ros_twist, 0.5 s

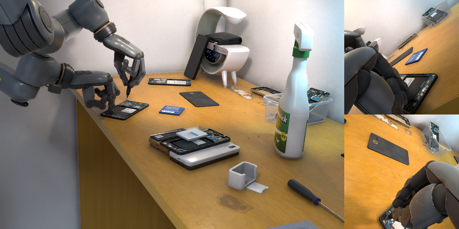R 556 -108 64, 1 0 -100, 69 -72 1, 0, tips 17 38 123, 24 53 124, 6 56 124, -14 43 56. L 464 -154 16, 46 -13 -88, -85 23 -48, 0, tips 23 -44 81, 23 -39 120, 6 -44 75, -13 -40 67. Base. Camera -174 -1048 377, 65 68 -32, 73 -68 4

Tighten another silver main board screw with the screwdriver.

right_twist: {linear: {x: 0.000, y: 0.000, z: 0.000}, angular: {x: 0.00, y: 0.00, z: 0.00}}
right_gripper: {position: 0.000}
right_thumb: {thumb_x: 0.000, thumb_y: 0.000, thumb_z: 0.000}
right_index: {index_x: 0.000, index_y: 0.000, index_z: 0.000}
right_middle: {middle_x: 0.000, middle_y: 0.000, middle_z: 0.000}
right_ring: {ring_x: 0.000, ring_y: 0.000, ring_z: 0.000}
left_twist: {linear: {x: 0.000, y: 0.000, z: 0.000}, angular: {x: 0.00, y: 0.00, z: 0.00}}
left_gripper: {position: 0.000}
left_thumb: {thumb_x: 0.000, thumb_y: 0.000, thumb_z: 0.000}
left_index: {index_x: 0.000, index_y: 0.000, index_z: 0.000}
left_middle: {middle_x: 0.000, middle_y: 0.000, middle_z: 0.000}
left_ring: {ring_x: 0.000, ring_y: 0.000, ring_z: 0.000}
cmd_vel: {linear: {x: 0.000, y: 0.000}, angular: {z: 0.000}}
